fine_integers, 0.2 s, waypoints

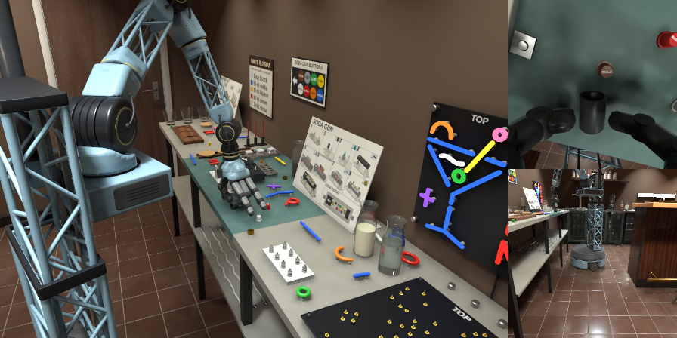R 527 72 920, 0 -9 -100, 0 -100 9, 36, tips 0 -31 157, 30 125 157, 0 28 160, -30 124 157. Base. Camera -242 -886 1554, 62 69 -37, 74 -67 0
52659,7176,92013,30467,74,60,3607,0,-3097,15741,3034,12453,15714,0,2839,15981,-3034,12424,15733,0,0,0

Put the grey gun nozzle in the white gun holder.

52752,7197,91901,30489,114,-792,3592,0,-3083,15748,3034,12466,15700,0,2852,15972,-3034,12362,15793,5,0,0
